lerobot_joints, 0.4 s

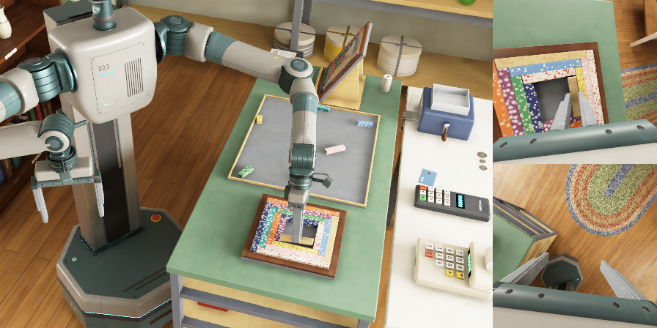R joints 101 65 -85 119 -78 101 -97, 492 -361 271, -1 0 -100, -47 -88 0, 128. L joints 81 36 -94 80 -98 61 81, 760 206 46, 26 -20 -95, 53 -79 31, 18. Torso joints 722. Base. Camera 1557 -725 1341, -57 51 -64, 64 77 4
{"right_j1.pos": 101.2, "right_j2.pos": 65.1, "right_j3.pos": -84.7, "right_j4.pos": 119.4, "right_j5.pos": -78.1, "right_j6.pos": 101.2, "right_j7.pos": -96.5, "right_grip.pos": 100, "left_j1.pos": 81.0, "left_j2.pos": 36.2, "left_j3.pos": -94.1, "left_j4.pos": 80.0, "left_j5.pos": -98.5, "left_j6.pos": 60.6, "left_j7.pos": 80.6, "left_grip.pos": 14, "t1.pos": 721.7, "forward.pos": 0.0, "left.pos": 0.0, "turn_left.pos": 0.0}

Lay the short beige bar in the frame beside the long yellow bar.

{"right_j1.pos": 101.2, "right_j2.pos": 65.1, "right_j3.pos": -84.7, "right_j4.pos": 119.4, "right_j5.pos": -78.1, "right_j6.pos": 101.2, "right_j7.pos": -96.5, "right_grip.pos": 100, "left_j1.pos": 79.5, "left_j2.pos": 35.1, "left_j3.pos": -92.3, "left_j4.pos": 74.8, "left_j5.pos": -92.5, "left_j6.pos": 61.6, "left_j7.pos": 74.9, "left_grip.pos": 0, "t1.pos": 721.7, "forward.pos": 0.0, "left.pos": 0.0, "turn_left.pos": 0.0}
